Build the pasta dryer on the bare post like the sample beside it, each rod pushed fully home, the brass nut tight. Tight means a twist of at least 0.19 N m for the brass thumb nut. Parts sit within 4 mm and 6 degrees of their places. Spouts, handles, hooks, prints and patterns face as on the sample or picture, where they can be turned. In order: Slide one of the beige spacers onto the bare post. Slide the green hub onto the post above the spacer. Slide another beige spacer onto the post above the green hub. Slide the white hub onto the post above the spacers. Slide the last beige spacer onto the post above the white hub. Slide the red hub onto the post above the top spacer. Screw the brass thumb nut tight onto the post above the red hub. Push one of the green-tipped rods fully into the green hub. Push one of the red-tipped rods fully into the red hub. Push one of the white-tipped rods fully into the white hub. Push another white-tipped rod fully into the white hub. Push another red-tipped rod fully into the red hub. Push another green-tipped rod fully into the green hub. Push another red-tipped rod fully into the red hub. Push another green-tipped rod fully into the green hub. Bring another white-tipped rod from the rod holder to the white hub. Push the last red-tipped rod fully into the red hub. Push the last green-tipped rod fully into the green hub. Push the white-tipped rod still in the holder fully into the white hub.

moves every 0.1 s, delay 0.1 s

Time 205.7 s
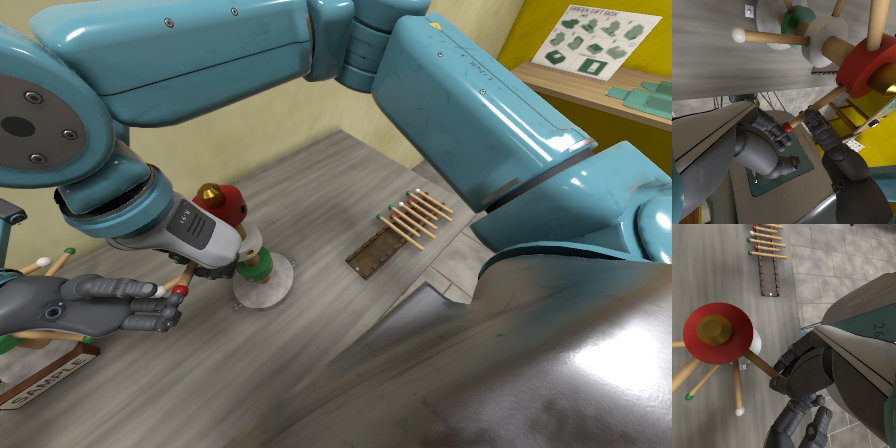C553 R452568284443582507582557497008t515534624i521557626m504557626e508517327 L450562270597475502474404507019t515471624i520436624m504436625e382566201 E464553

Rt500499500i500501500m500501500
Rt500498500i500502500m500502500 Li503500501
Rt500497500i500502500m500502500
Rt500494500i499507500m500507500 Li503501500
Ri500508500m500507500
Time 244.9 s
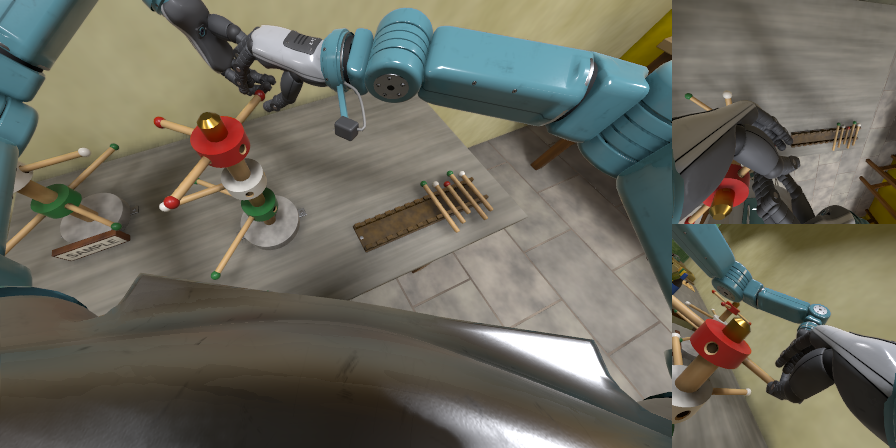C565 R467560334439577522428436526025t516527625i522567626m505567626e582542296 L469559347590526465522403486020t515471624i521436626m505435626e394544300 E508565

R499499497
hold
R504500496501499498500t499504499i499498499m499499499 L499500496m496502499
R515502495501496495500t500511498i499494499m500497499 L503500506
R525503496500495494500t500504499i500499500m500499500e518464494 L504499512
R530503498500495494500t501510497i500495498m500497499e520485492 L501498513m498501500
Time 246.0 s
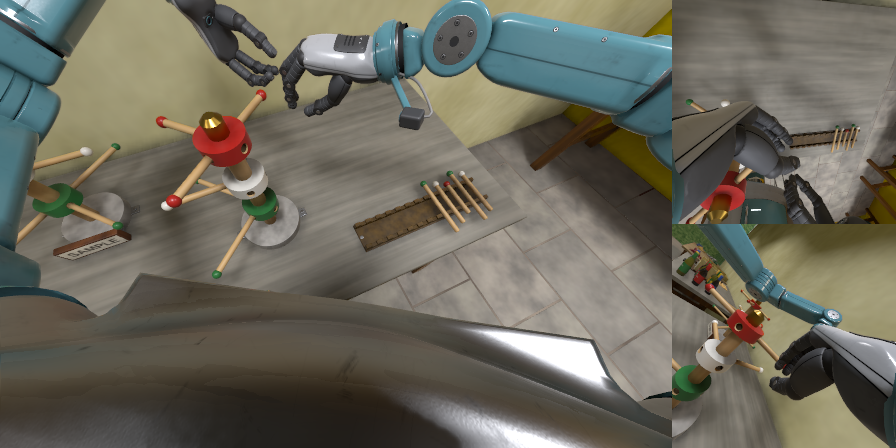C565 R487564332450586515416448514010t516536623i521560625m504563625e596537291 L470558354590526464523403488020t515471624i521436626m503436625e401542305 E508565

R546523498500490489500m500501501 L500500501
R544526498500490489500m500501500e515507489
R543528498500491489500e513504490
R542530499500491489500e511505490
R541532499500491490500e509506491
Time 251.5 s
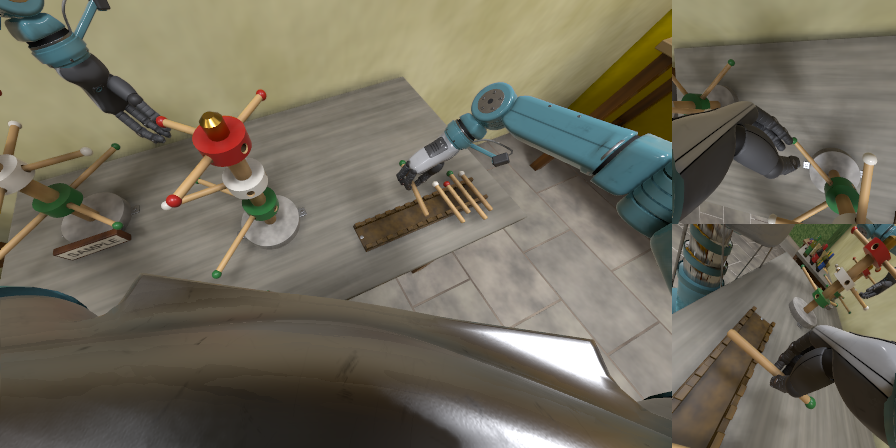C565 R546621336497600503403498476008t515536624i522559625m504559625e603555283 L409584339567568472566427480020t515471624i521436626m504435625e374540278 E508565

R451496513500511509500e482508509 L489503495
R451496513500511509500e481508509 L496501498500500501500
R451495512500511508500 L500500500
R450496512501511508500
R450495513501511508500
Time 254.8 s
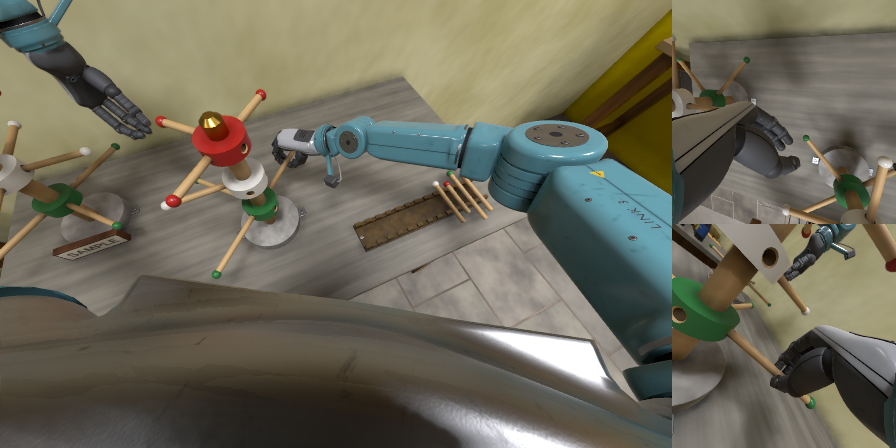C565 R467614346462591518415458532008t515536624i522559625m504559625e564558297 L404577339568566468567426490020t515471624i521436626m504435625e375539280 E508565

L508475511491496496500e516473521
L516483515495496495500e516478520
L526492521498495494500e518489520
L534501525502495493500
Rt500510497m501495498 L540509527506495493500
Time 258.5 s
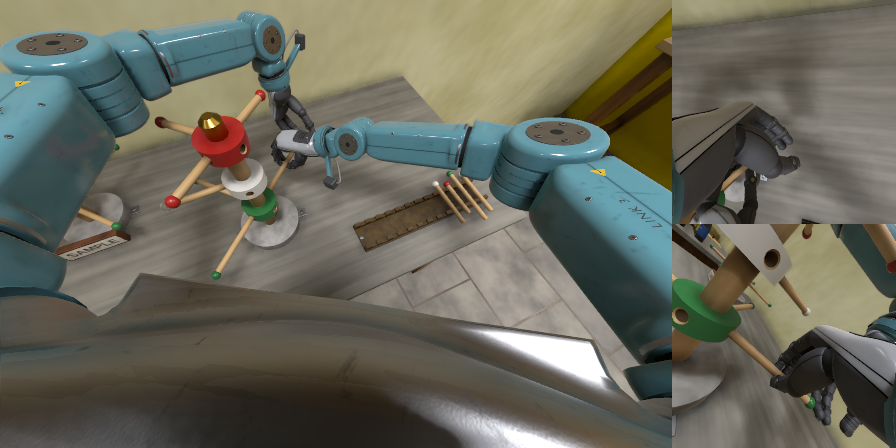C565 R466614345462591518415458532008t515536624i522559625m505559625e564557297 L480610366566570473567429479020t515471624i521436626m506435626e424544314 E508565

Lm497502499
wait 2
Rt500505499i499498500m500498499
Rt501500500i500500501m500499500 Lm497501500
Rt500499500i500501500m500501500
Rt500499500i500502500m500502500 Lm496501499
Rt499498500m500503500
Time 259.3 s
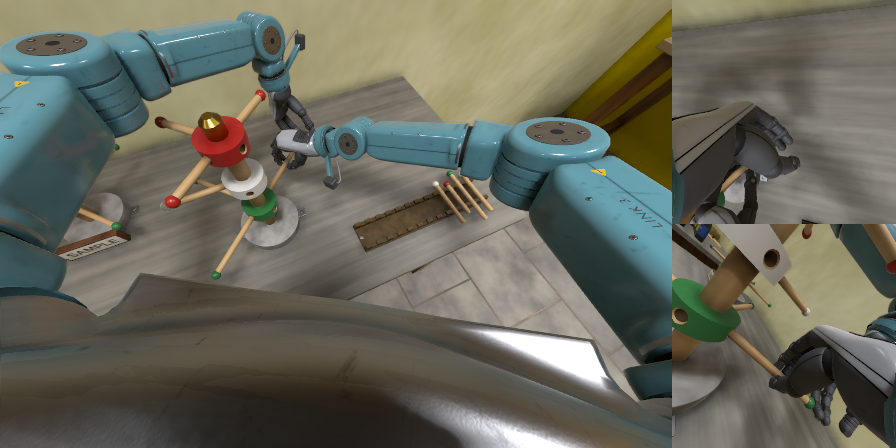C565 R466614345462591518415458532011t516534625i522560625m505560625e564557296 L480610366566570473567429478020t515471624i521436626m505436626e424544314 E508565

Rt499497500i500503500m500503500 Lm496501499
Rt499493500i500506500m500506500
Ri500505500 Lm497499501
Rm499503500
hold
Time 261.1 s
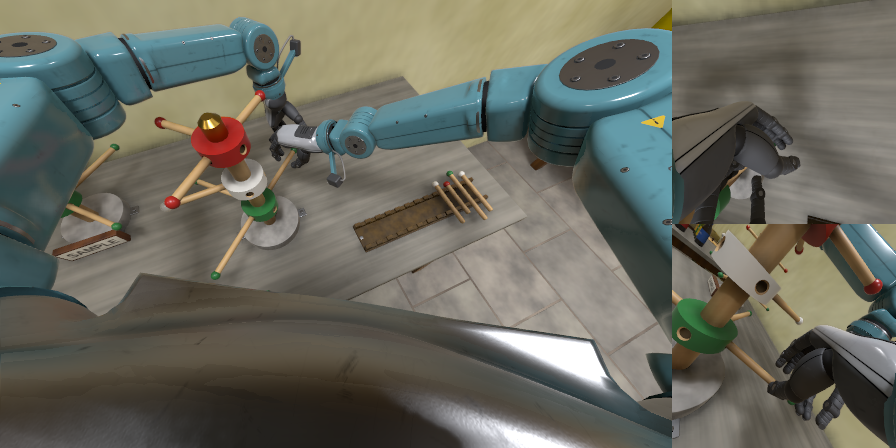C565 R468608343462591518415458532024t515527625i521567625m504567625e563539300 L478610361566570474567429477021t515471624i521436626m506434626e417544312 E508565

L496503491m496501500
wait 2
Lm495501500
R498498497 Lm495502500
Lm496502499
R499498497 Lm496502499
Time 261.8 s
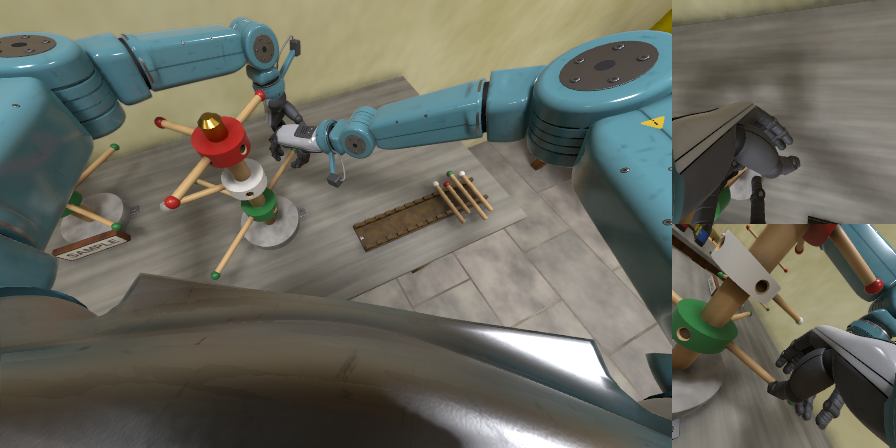C565 R468608342462591517415458532024t515527625i521567625m504567625e563539300 L478610361566570474567429477020t515471624i521436626m505435626e416544312 E508565

hold
Lm495501500
Rt500503500i500498500m500498500 L497502491
R506498496500498499500t501506499m500499500e521524496 L500502498
R517497496499496497500t501513497i499493499m500496499 L503501506
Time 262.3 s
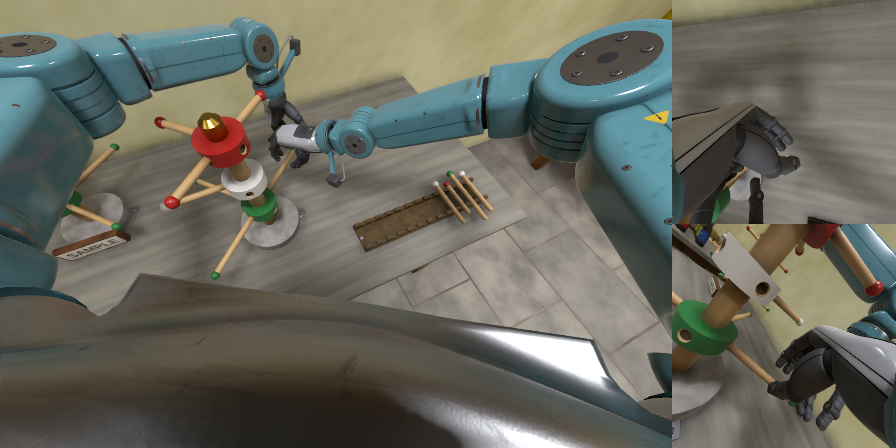C565 R468608342462591517415458531022t515528625i521566625m504566625e565541299 L478610361566570474567429477019t515471624i521436626m504437625e418544312 E508565

R531497499499494495500t500502500i500499500m500499500 L504498512m497499500
R540495497498489493500t500497500i500499500m500498500 L502495515
R547495496497487492500t500494501 L499495513m501499500
R551496495497487491500 L500497506m503499500
R551499494498488491500e527496491
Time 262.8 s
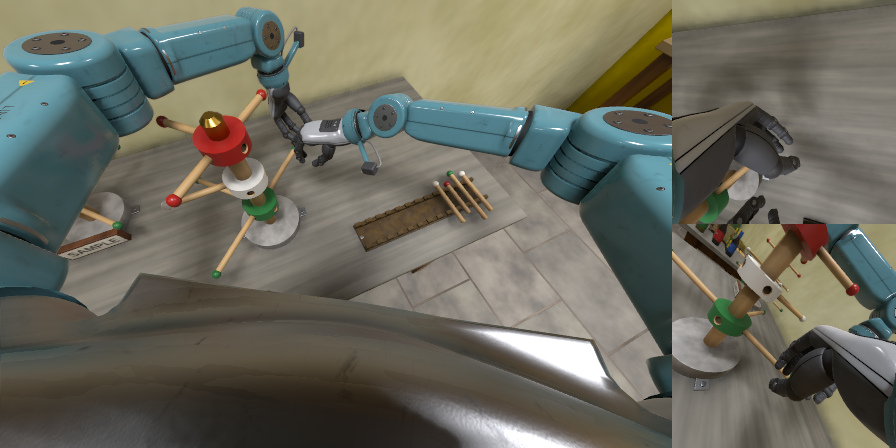C565 R486606341469595510407468519017t515531624i521563625m504563625e581553295 L479609368566570472568429480020t515471624i521436626m501436625e426544314 E508565

R551502493499488491500i500501500e525494491 Lm502500500
R551504493499489492500e524495490 Lm501500500
R551507493499490492500e522496489 Lm501500500
R551509493500490492500e521496489
R551509493501490492500
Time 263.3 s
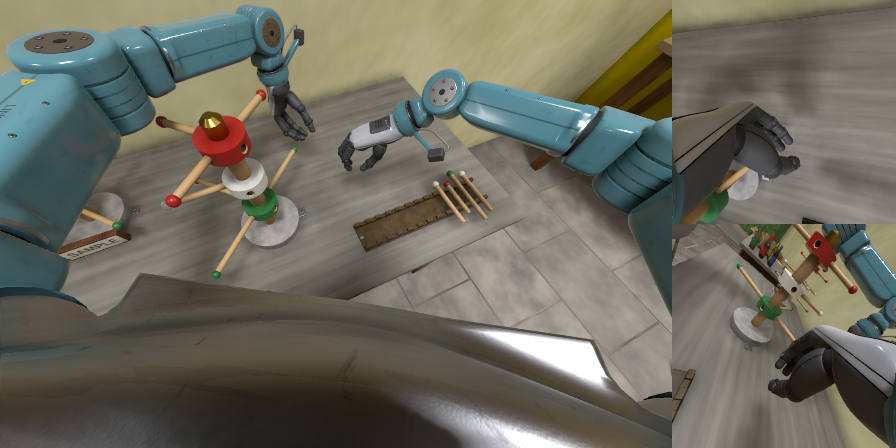C565 R517608337484599503401484498018t515530624i521564625m504563625e597551288 L479609368566570473568429480020t515471624i521436626m504436625e426544315 E508565

R550510494501490492500
R550510494500491493500
R550511494500491493500e515497490
R551512495500491493500e513495491
R551512497500490493500
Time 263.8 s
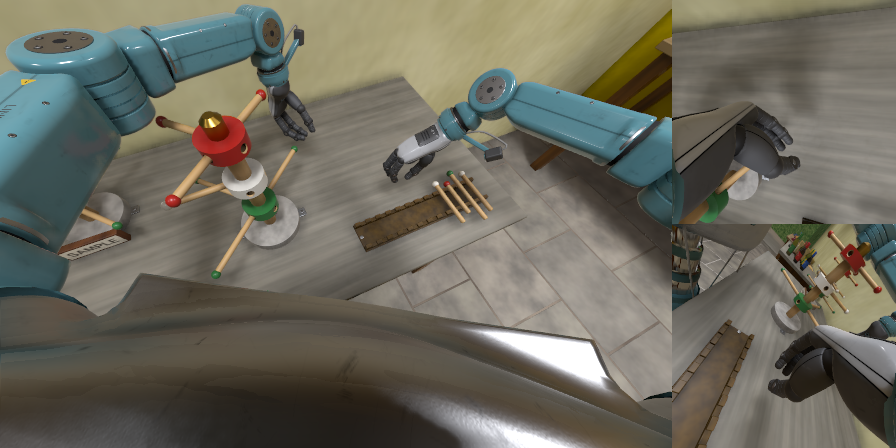C565 R542613334495600503402496481018t515530624i521564625m504563625e605550283 L479609368566570473568429480020t515471624i521436626m504436625e426544315 E508565

R550512497500490493500
R548513497500491494500
R547515498500491494500
R540516499500492495500
R527515499500495496500e499501500
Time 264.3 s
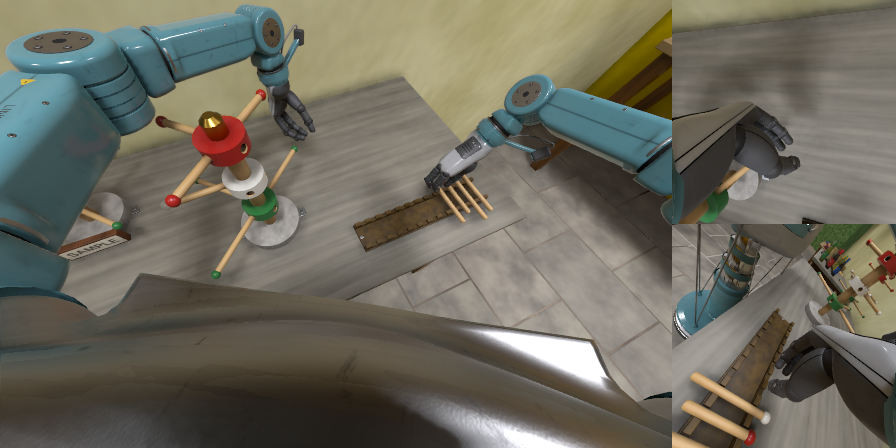C565 R569620333506600504407507464018t515530624i521564625m504563625e609551279 L479609368566570473568429480020t515471624i521436626m504436625e426544315 E508565

R515512499500497497500
R506506500
hold
hold
hold
hold
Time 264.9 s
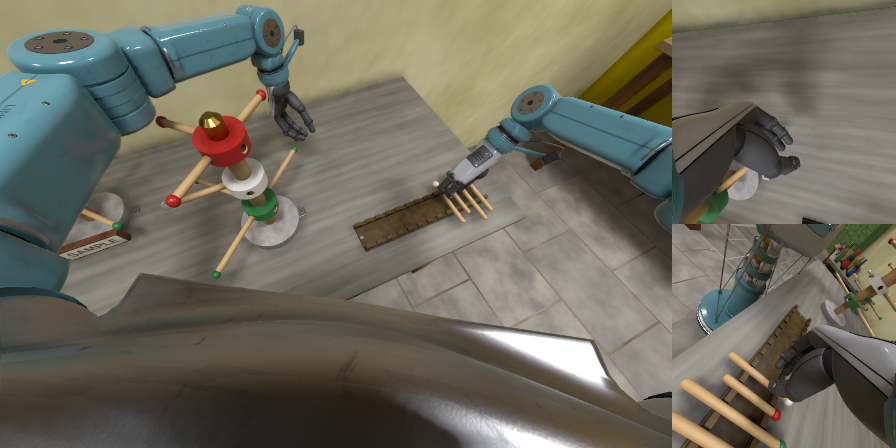C565 R577625332510599504409511459018t515530624i521564625m504563625e609552279 L479609368566570473568429480020t515471624i521436626m504436625e426544315 E508565

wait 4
R501501502
hold
R500501501
hold
hold
R500512500
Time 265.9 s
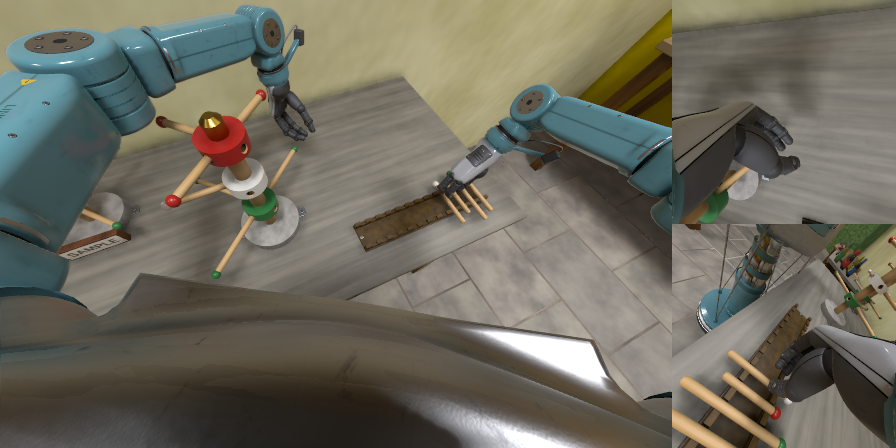C565 R577625333510599504409511459018t515530624i521564625m504563625e608552280 L479609368566570473568429480020t515471624i521436626m504436625e426544315 E508565

R501524500
R501526500
R500521500
R500512500500500500500
hold
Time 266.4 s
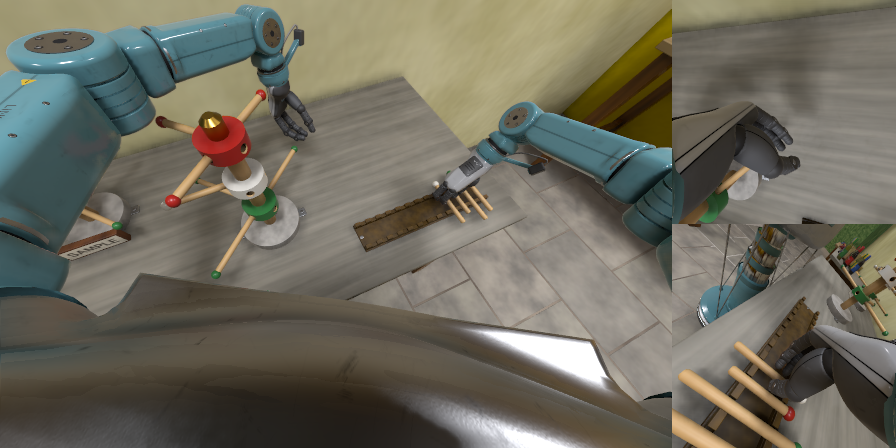C565 R577635333510599504409511459018t515530624i521564625m504563625e605557281 L479609368565570473568429480020t515471624i521436626m504436625e426544315 E508565

hold
Rt500502500i500498500m500497500 L503492498500503499500
R500500500t500504500i500496500m500495500 L508483495499508498500
Rt500504500i500496500m500495500 L512474492498512496500
Rt500504500i500495500m500495500 L515469490498514495500
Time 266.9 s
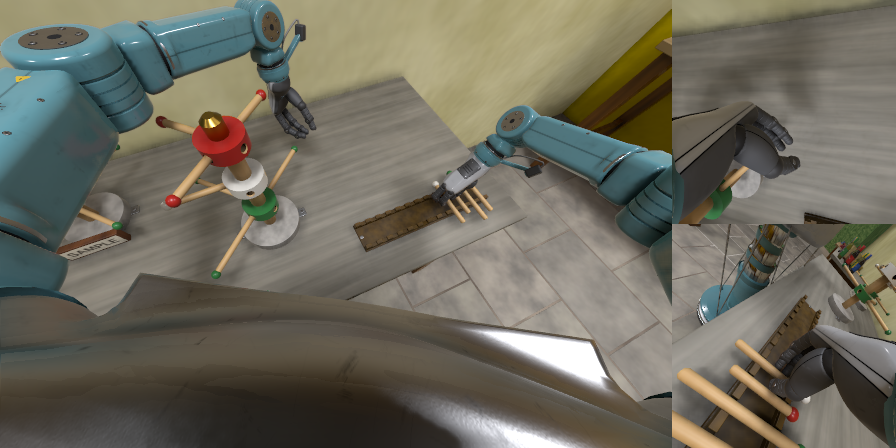C565 R577636333510599504409511459014t515532624i521562625m504561625e604558281 L481605367565569469566428477020t515471624i521436626m504436625e426543315 E508565

Rt500504500i500495500m500500499 L516468489498516495500
R500498500t500499500i500495500m500500499 L517472488498516495500
R501489500t500503499i500499499m500498499 L518477487498516494500
R499479500t500507498i500497498m500496499 L518482485498517494500e509492502
R492475497501503501500t501512496i499494497m500495499 L518486484498517494500
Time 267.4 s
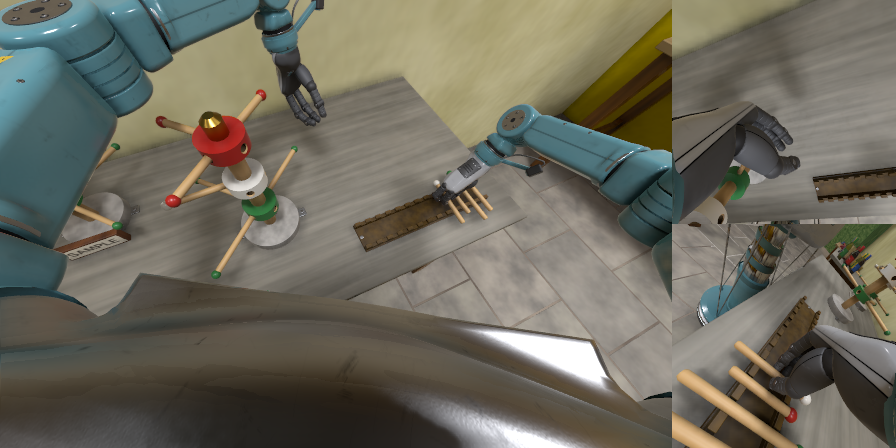C565 R577634333510599504409511459010t516533625i521558626m504559625e605557281 L489590360559562449549422463020t515471624i521436626m504436625e429538316 E508565

R484476493501507501500e517485490 L518489483498516495500
R473478489502511502500e519485486 L518490481497516495500
R462480485504515503500t500509497e519488483 L518490480497516496500
R458481482504517504500e517491483 L518490480497516497500
R457482482504517504500e513492487 L516491480497515497500
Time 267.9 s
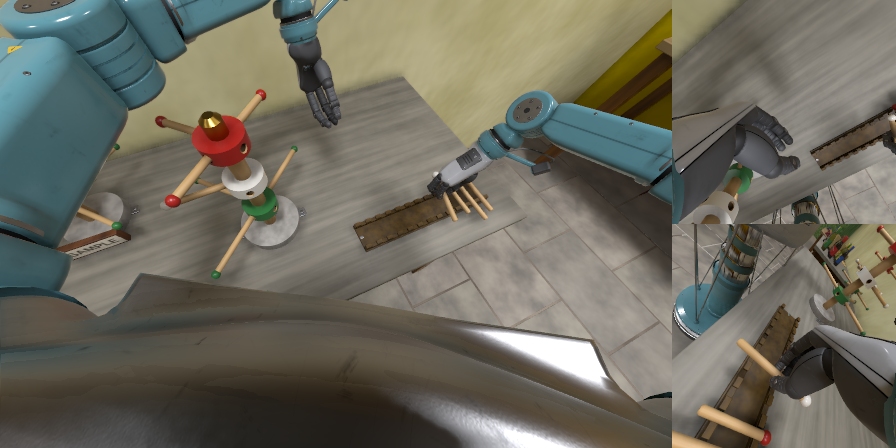C565 R566622328508599507404510475008t516535624i521558625m504558625e614550275 L498583349546554430529416454020t515471624i521436626m504436625e435536316 E508565

R457485484504517504500e509493491 L512494482497511498500
R458485485503518504500e505493496 L508498485498507499500
R459486486503518504500e501493501 L504500491499504499500
R460488488502518505500e497495505
R461488490502518505500
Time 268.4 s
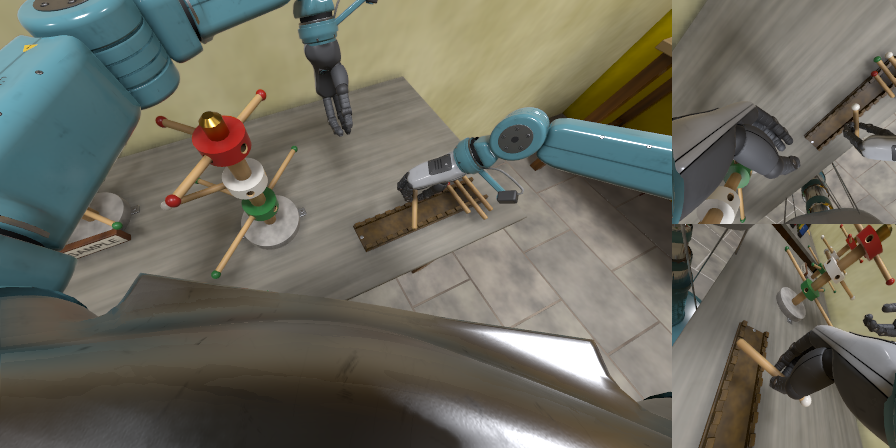C565 R544613320505599512400504507008t516535624i521558625m504558625e618545271 L504580341533550420517414453020t515471624i521436626m504436625e439535317 E508565

R462488490502518505500
R463489491502518505500 L500500500
R464490494501518505500
R465490497501518504500
R465489499501518504500
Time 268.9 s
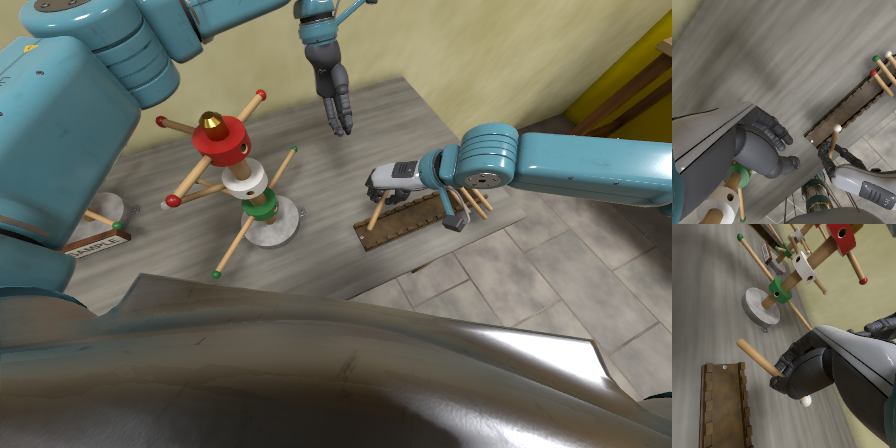C565 R523607315501599514408495539008t516535624i521558625m504558625e613548277 L504580341533550420517413453020t515471624i521436626m504436625e439535317 E508565

R466488502501519505500
R467487505501519505500
R468486509500518505500m501495497
R470486512500517505500e466506519
R471485517500517505500e465502518
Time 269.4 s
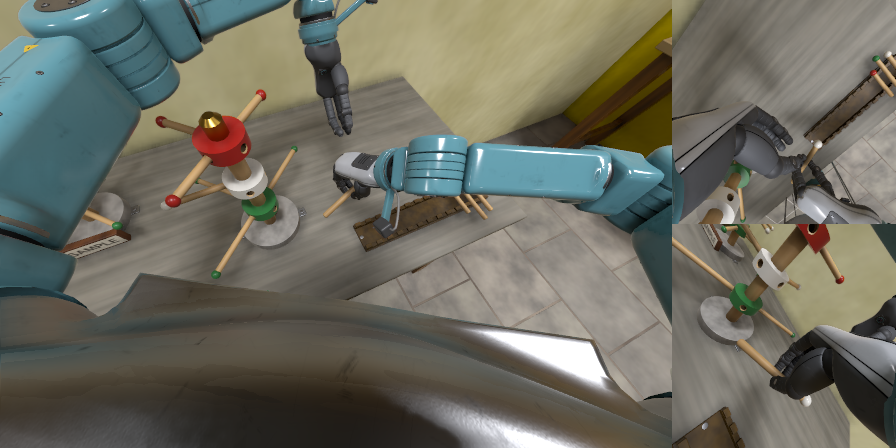C565 R505600317498599515427488567008t516535624i521558625m504557625e597557286 L504580341533550420517413453020t515471624i521436626m504436625e439535317 E508565

R472483521500518505500
R472483522499517505500
R473484521499515505500
R476488515500512503500
R480492508501508502500
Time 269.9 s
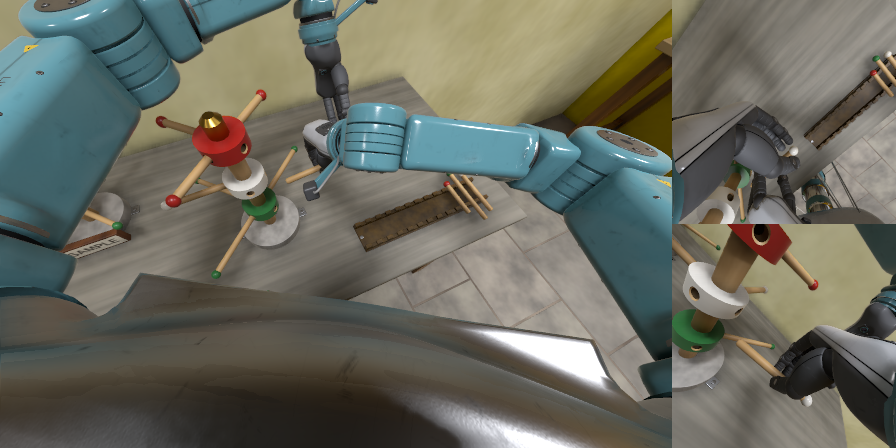C565 R489592327493599515453484587008t516535624i521558625m504557625e577558295 L504580341534550420517413453020t515471624i521436626m504436625e439535316 E508565

R489496503501504501500
hold
L500500500
R500500500
hold
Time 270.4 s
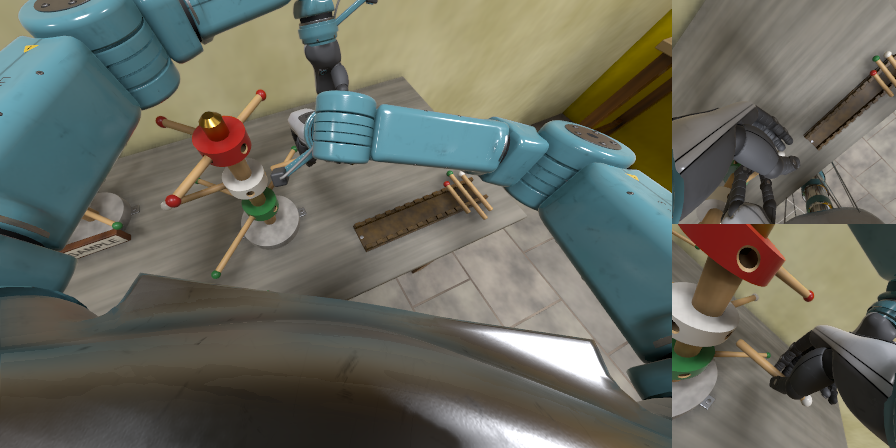C565 R484590329493598516460483590008t516535624i521558625m504557625e570558296 L504580341534550420517413453020t515471624i521436626m504436625e439535316 E508565

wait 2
R496499498500499500500
R492499496500498501500 L500501499
R491499495 L500504492
R493500496 L500508484
R496500498 L500509482
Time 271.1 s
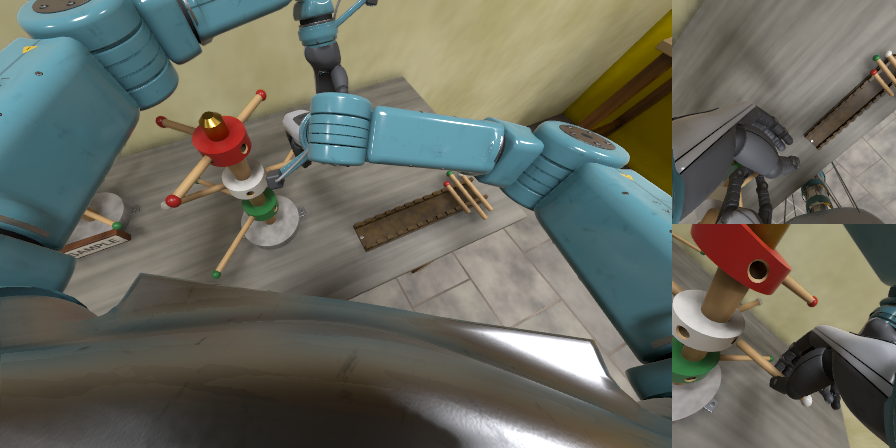C565 R481589328492598516458482589008t516535624i521558625m504557625e568558296 L504581339534550420517413453020t515471624i521436626m504436625e437536316 E508565

L499508485
R498500499 L496505490
L493502494
L493500497
L494500498
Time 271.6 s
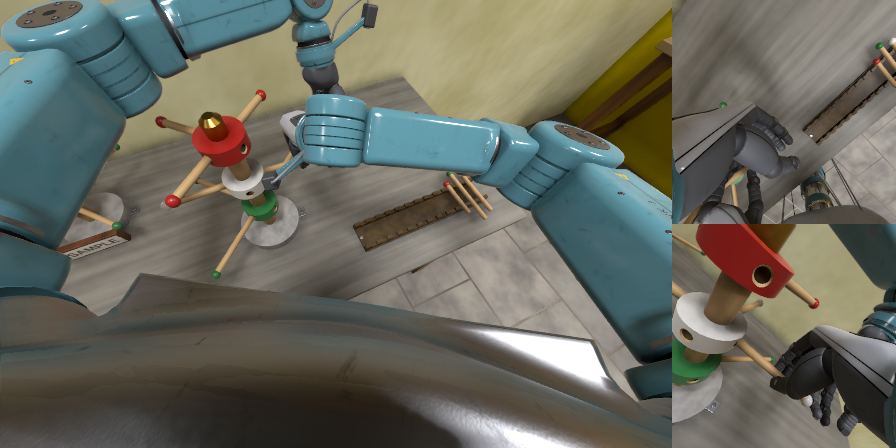C565 R480589327492598516459482589008t515535624i520558625m504557625e567558296 L502584332534550420517413453020t515471624i521436626m504436625e431538316 E508565

L494500498
L493501497
R497500498 L491501497m499500500
R496500498e498496502 L490501497
L490501497
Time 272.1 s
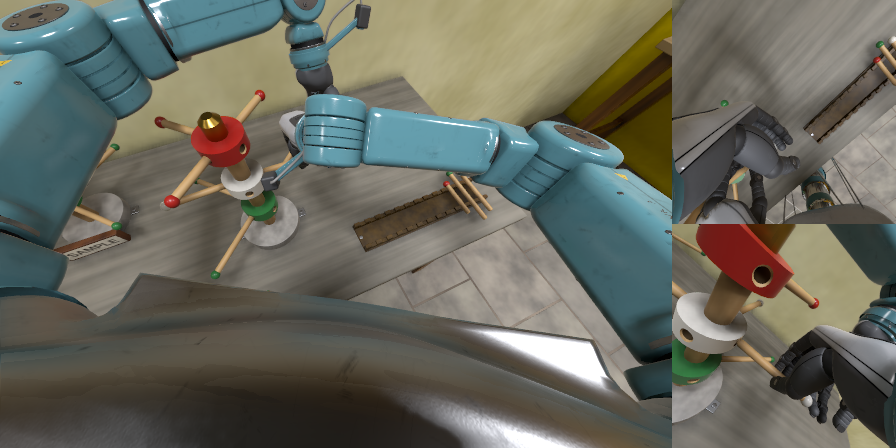C565 R480589327492598516459482589008t515535624i520558625m504557625e567558296 L500584331534550420516413453020t515471624i521436626m506436625e427539315 E508565

hold
hold
hold
Rt500505499i500497499m500498499 Lm497501500
Rt501500500i500499500m500499500
Rt500499500i500501500m500501500 L490502498
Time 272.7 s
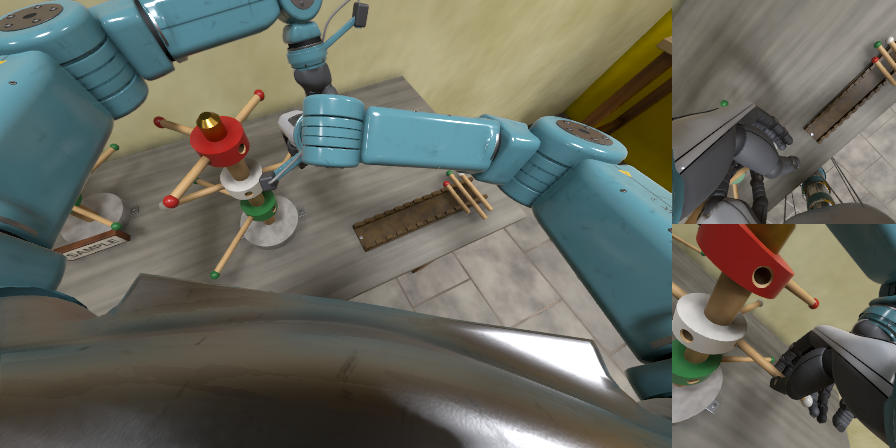C565 R480589327492598516459482589008t515535624i520558625m504557625e566557297 L500584331534550420515414452020t515471624i521436626m506435625e426539315 E508565

Rt500499500i500502500m500502500 Lm496501500
Rt500498500i500503500m500503500
Rt500497500i500503500m500503500
Rt500495500i500506500m500507500 Lm496501500
hold
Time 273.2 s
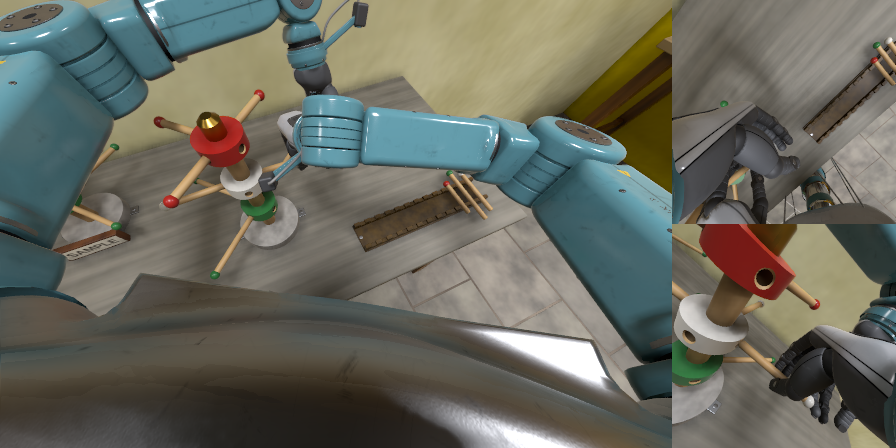C565 R479589327491598516458482589014t515532624i521561625m504560625e566557297 L500584331534550420514414452020t515471624i521436626m506436626e426539315 E508565

Rt500497500 Lm495500500
R498500499500500499500
R497500499 Lm495498500
R496500499 L487503497
R496496498 L484503496m496497500
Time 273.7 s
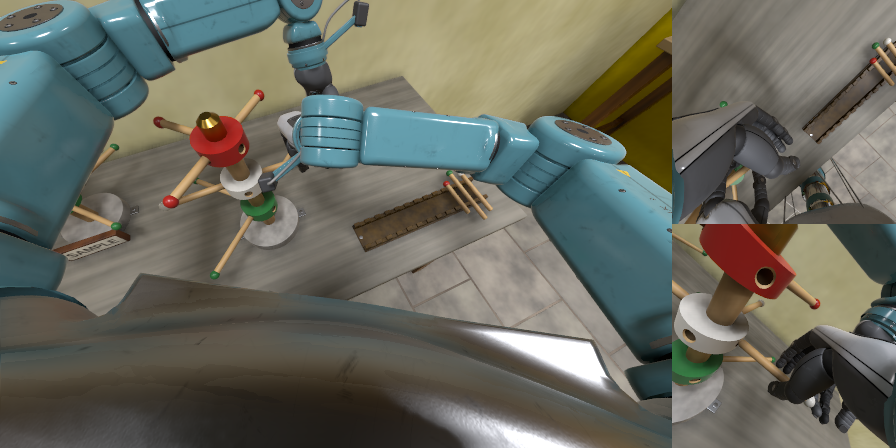C565 R479589327492598516458482589024t515528624i521566625m504566625e566557297 L500584331534550420514414452019t515471624i521436626m504438625e426539315 E508565

R496489496 L480503494m496496500
R495485495 L476504492m496495501
R496500499 L496499499500500500500m495494502
L496500499500500500500m495494502
Lm496496501
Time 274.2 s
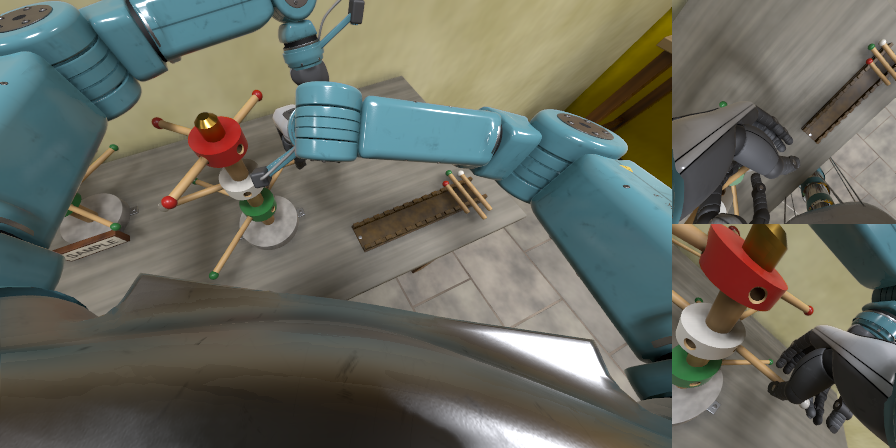C565 R479586326492598516458482589024t515528624i521566625m504566625e565556297 L500583331534550421512414450019t515471624i521436626m504437625e425539315 E508565

Lm496497501
L492502498m497497501
hold
hold
hold
